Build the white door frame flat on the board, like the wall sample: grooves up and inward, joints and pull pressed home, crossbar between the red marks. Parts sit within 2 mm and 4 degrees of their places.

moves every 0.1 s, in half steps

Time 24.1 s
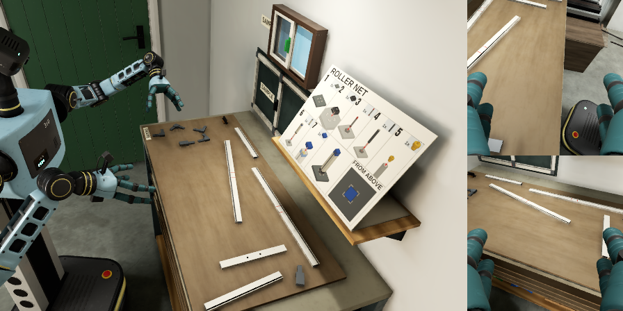C537 R438668432570545556564495423112t519434631i519566631m481566631r481434631e357686353 L437676558530554422412484456112t519566631i519434631m481434631r481566631e355684594

R498500500 L498498500
B503498503
B510493509
B520487518
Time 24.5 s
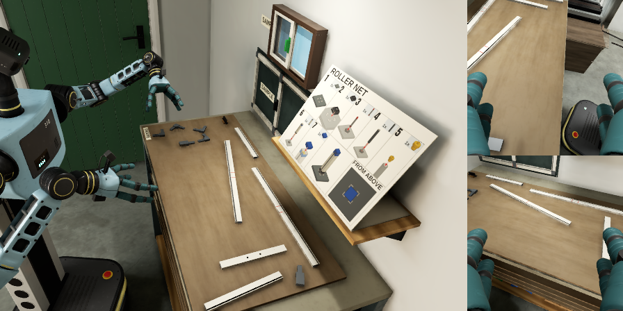C537 R440668433569545556565495424112t519434631i519566631m481566631r481434631e360686352 L437676559531554422412484454112t519566631i519434631m481434631r481566631e355684593

B531480528
B540475536
R505502495 L505502495 B548470543
B553467548
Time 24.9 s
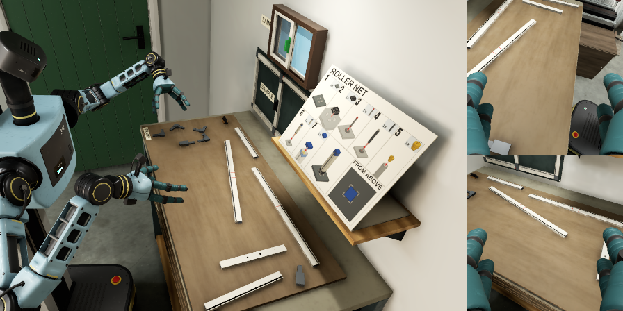C537 R461668433563545564573495432112t519434631i519566631m481566631r481434631e386686346 L445676558539554426418484445112t519566631i519434631m481434631r481566631e358684585

B557465552
B559465553
B559465552
B556466550
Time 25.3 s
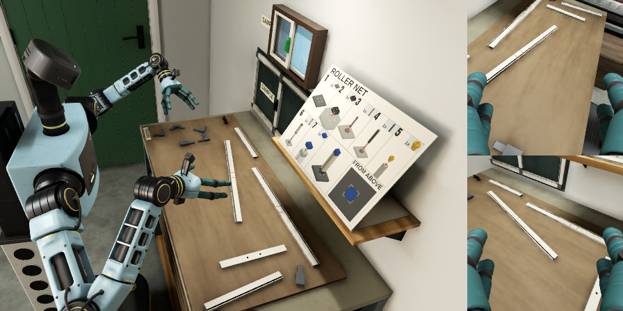C537 R490668439552545572582496443112t519434631i519566631m481566631r481434631e429686341 L455676560550555433427484433112t519566631i519434631m481434631r481566631e365684573

B551469546
B545472540
B537477533
L494498501 B527483525
